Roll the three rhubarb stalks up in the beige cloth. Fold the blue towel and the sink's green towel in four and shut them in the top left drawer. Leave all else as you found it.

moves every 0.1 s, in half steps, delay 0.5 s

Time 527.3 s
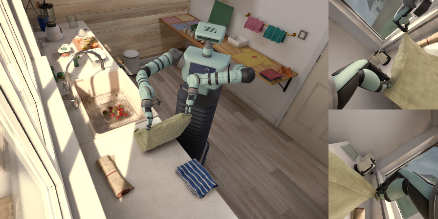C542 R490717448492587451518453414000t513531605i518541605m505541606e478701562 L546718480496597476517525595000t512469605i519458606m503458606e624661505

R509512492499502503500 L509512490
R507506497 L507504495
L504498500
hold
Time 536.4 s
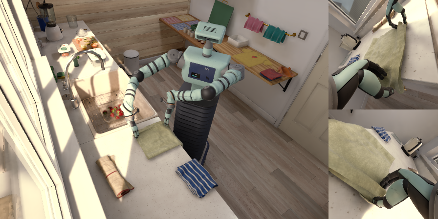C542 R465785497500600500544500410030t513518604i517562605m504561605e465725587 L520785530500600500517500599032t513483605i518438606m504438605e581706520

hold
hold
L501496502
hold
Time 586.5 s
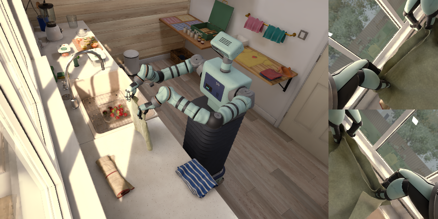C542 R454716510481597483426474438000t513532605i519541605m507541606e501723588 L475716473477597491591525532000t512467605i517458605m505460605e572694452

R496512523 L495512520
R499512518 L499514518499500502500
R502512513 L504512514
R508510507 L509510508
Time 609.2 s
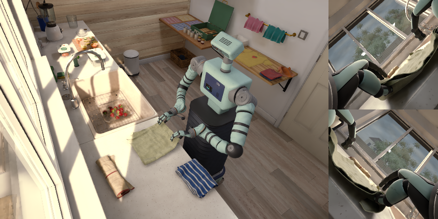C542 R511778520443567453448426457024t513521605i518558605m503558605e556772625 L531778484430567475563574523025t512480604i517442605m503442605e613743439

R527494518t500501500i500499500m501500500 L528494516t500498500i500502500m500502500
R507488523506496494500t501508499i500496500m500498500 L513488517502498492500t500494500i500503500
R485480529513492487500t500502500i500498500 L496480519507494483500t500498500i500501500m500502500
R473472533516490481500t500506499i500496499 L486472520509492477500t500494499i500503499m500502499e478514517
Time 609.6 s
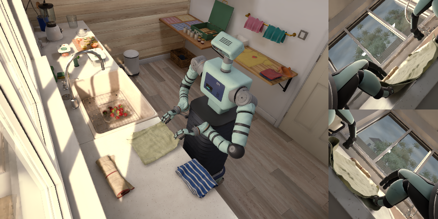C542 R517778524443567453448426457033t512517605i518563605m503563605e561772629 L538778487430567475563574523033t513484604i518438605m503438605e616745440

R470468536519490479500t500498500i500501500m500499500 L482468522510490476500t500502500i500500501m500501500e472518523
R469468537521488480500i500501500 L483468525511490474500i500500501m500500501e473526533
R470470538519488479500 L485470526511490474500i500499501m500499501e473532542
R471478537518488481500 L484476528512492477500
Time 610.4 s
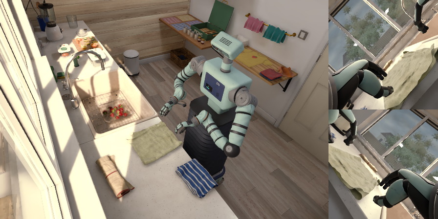C542 R512770537464585462441448438029t513519604i518561605m503561605e544760641 L537770496453585477577552536029t513482604i517439606m503439606e611753449

R427496510514482492500t500499500i500501500m500500501 L461496542511490486500e455514576
R415496503514482492500m500500501 L456496546511488486500e452508581
R409496497512482491500i500501501m500501501 L454496547511488486500
R404496494511482493500 L449496547510490487500
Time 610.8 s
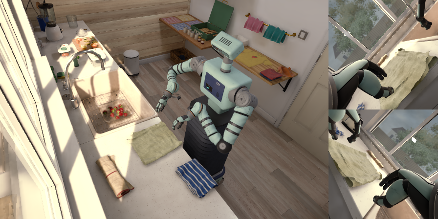C542 R504769544477593471444463426025t513521604i518559605m503559605e530743648 L532768503469593482581536546028t513482604i517441605m503440605e604762464

R400494492512482495500m500500499 L448496548510490487500e447474559
R401494490512482495500 L449496547509490489500e439458541
R405494488512482495500e462492438 L451496543508490491500e438450526
R409494488511482497500 L455496541510492492500e440444518
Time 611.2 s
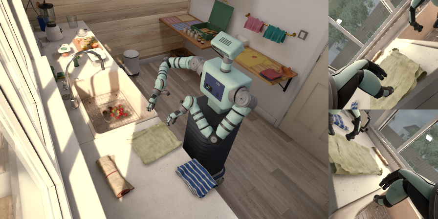C542 R485769545487597478453475415026t513521604i518559605m503559606e517725646 L523768514482598488580521556027t513481604i517441605m503440605e594764482

R418496489509484496500 L457496537510492492500e445442514
R433496491508486498500 L466496531507492492500e452442511
R448498493508488498500 L474496524506494494500e460450509
R474498496 L486494512e477470503
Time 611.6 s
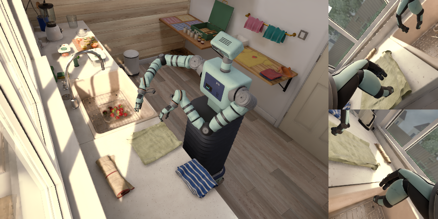C542 R462768544494599485465484408026t513520604i518559606m503559605e507718635 L511768525493600494577509563027t513481604i517441605m503440605e581756493

R496498500 L498494503502498501500
hold
hold
hold
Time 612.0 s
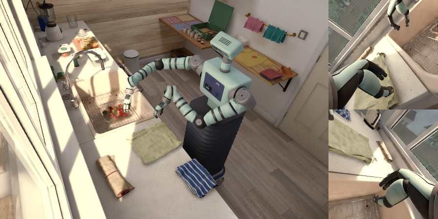C542 R446768542498600491475491404026t513520604i518559606m503559605e502719620 L503768532500600499574500567027t513481604i517441605m503440605e571744497

hold
R504496498 L500498496
R505496496 L501498494
R505496496
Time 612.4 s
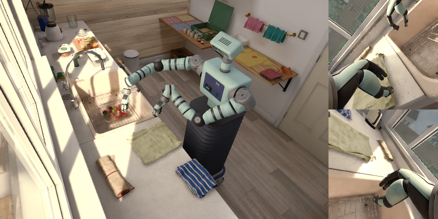C542 R445768542498600492475491403026t513520604i518559606m503559605e501719619 L502768533500600500573500568027t513481604i517441605m503440605e570743497

hold
hold
hold
B499499503
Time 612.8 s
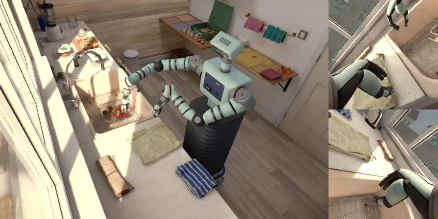C542 R445768542498600492475492403026t513520604i518559606m503559605e501720619 L502768532500600500573500568027t513481604i517441605m503440605e570743496

B497494511
B495486523
B492478536
B489472548
B487467557
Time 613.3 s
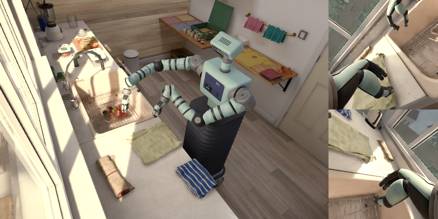C542 R445768541498600492475491403026t513520604i518559606m503559605e501720619 L502768532500600500573500568027t513481604i517441605m503440605e570743496

B486462564
B485459570
B485457573
B485457574
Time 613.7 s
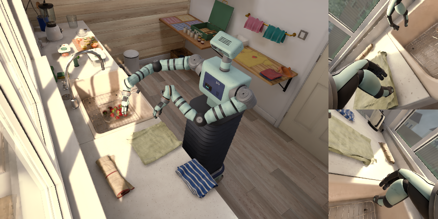C542 R446768534499600492484492402026t513520604i518559606m503559605e493720616 L503768530500600500567500574027t513481604i517441605m503440605e575743502

B485458572
B485460567
B487464561
B489469552
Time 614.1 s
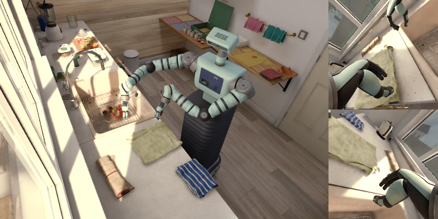C542 R449768520500600491504491400026t513520604i518559606m503559605e479720608 L506768527500600500551500586027t513481604i517441605m503440605e583743514

B491476542
B493483530
B496490517
hold
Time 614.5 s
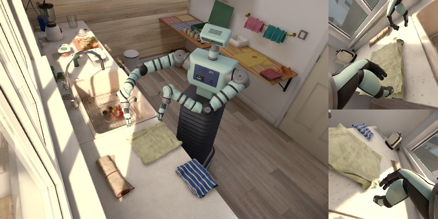C542 R456768504502600492525491404026t513520604i518559606m503559605e466720598 L510768524500600500531500595027t513481604i517441605m503440605e588743527

hold
hold
hold
hold
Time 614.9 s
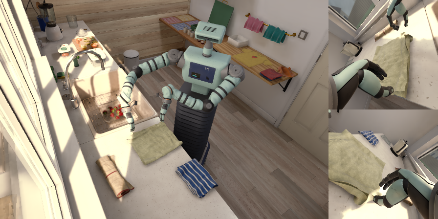C542 R460769497503600492536491407026t513520604i518559606m503559605e461720592 L512768523500600500520500598027t513481604i517441605m503440605e589743533

R499506494503498501500m500499500 L496508502e499488487
R500516480505496502500t500503500i500497499 L494520496e499478478
R499522472508496503500t500500501i500499499 L495526489e497474477
R500524470509496505500t500505499i500496499m500499500 L495528489501498502500e496472480
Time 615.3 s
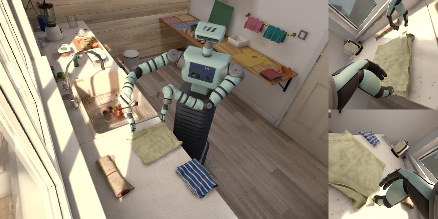C542 R461768496503600492537492407026t513520604i518559606m503559605e461720592 L513768522500600500519500598027t513481604i517441605m503440605e589743534

R500524476506496504500t500499500i500501500 L495528493e494474485
R501520487503496503500 L497524497e493478488
R500520496503498503500 L498520501e494484492
R502520499 L501518502e496488495
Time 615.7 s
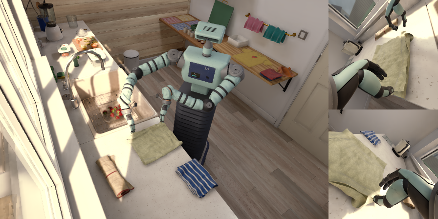C542 R460771494503600495539494408024t513521604i518558605m503558605e465721585 L511772522500600499519501598027t513481604i517441605m503440605e589739530

R504518498 L503516501e497490497
R502518499 L503516501e497492497
R503518501m500501500 L503516501e495492498
R503516501 L502512499e496492500
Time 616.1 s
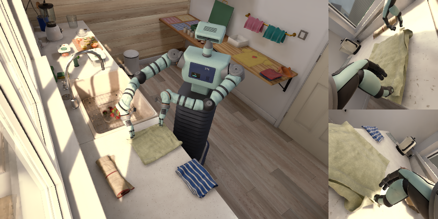C542 R460777489501600500542499409023t513521604i518557605m503558605e470723577 L509778520500600500518500598027t513481604i517441605m503440605e587735528

R503512501 L502508499e496492500
R503508503 L503508501e495492498
R503502503 Lt500499500e496494500
Lt500492499i500504500m500502500
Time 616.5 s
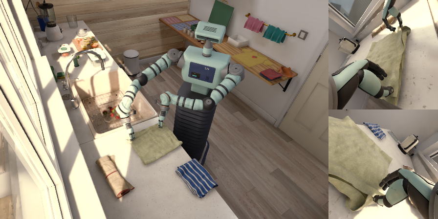C542 R460783488500600500542500409024t513521604i518558605m503558605e473725575 L509783520500600500518500598027t513481604i517441605m503440605e587733527

Rt500503500i500499500m500499500 Lt501486497i500508498m500504499
Rt501509498i500495499m500498499 Lt501483495i500511497m500506498
Rt501515496i500491498m500496499 Lt501489497i500507498m500504499
Rt501517495i500489497m500494499 Lt500493498i500505499m500504500
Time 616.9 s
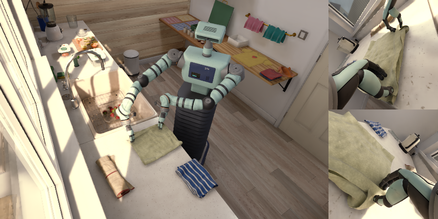C542 R459785488500600500542500409024t513521604i518558605m503558605e474726574 L509785520500600500518500598027t513481604i517441605m503441605e586732526

Rt501514495i499491497 Lt501493498i500505499m500504500
Rt501509497i499493498m500495499 Lt501493498i500506499m500504499
Rt501506498m500496499 Lt501493498i500506499m500505499
Rt501507498i500494499 Lt501492497i499507498
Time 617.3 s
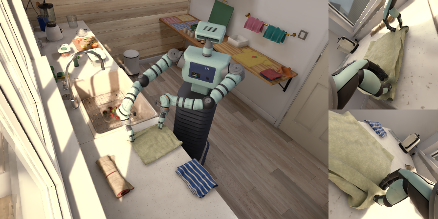C542 R459786488500600500542500409019t513525603i518556604m503557604e474726574 L509786520500600500518500598008t514468601i517449603m504445604e586732527

Rm500497500 Lt501491497i499508498m500504500
Rt501508497i500492498m500497500
Rt501509497m500496500 Lt501490496i500509497m500503500
Rt501510496i500491497 Lt501489495i500510496m500503499
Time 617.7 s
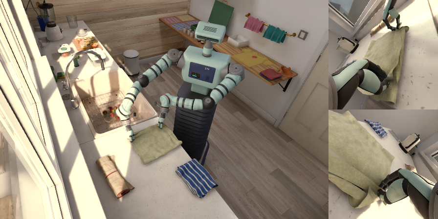C542 R459786488500600500542500409001t514537600i517548603m503551603e474726574 L509786520500600500518500598001t514464601i518452603m504449603e586732527

Rm500496499 Lm500504499
Rt501511496i500490497m500496499 Lt501488495
hold
Rt501512495i499490496 Li499511496
Rt501513495i499489496m501496499
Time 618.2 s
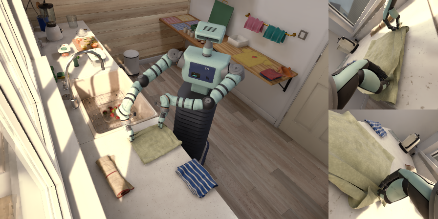C542 R459786488500600500542500409000t514537601i518548604m503548604e474726574 L509786520500600500518500598000t514464602i518452604m503454603e586732527

R503496503
R504488500497500499500 L506490498
R507480495497502499500t501513494i499488495m500495498 L508480494498500501500e501484487
R508470492496502500500t501514494 L510472493496500500500t501487495e498470481
R509464492495502498500i498488495 L509464492496500500500e498462479
R511460491494502496500 L510462489496500502500e499458477
R509460490492502497500 L511460491496500502500i499512495m500503499e502466480
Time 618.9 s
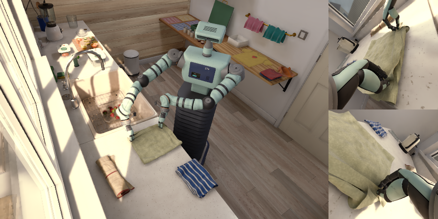C542 R459785488501600499542499409000t514537602i519548605m504547604e474726575 L509785520500600500518500598000t514464602i518452604m503455603e587732526

R507462491493502499500i499487495 L511462491t501487494e504478485
R509462490495502498500 L509464492497500499500
R508466492495502498500 L509468492496500500500i499513495
R507474495 L508474494
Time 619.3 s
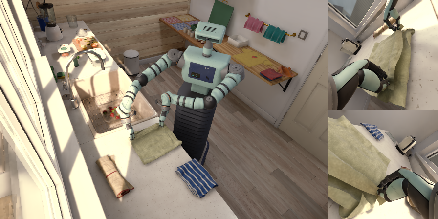C542 R461778485502600496540495408000t514537602i518548605m504545604e472723576 L511779517499600497518504598000t514463602i518452605m503455603e587724521

R505482496497500499500m500496499 L507482495498500501500
hold
Lt501486494
Rt501514494
